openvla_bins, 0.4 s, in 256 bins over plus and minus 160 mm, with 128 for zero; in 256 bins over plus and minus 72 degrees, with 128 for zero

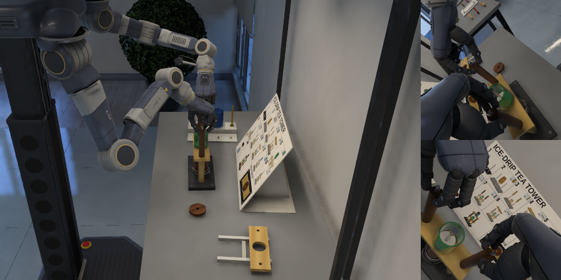R -32 -40 1463, -2 86 50, 93 -17 32, 19, tips 18 32 123, 25 60 125, 7 71 126, -10 43 57, -22 42 51. L -36 -107 1585, -2 87 50, 1 -50 87, 20, tips 22 -30 124, 24 -64 126, 6 -67 125, -10 -43 56, -22 -42 51. Base. Camera 939, 2 -86 -50

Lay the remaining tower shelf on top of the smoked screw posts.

145 135 95 128 132 131 198 127 111 128 128 146 128 127 138 128 128 126 133 129 126 131 134 88 128 128 115 120 194 125 144 128 127 113 128 129 115 128 128 130 132 129 130 133 128 128 128
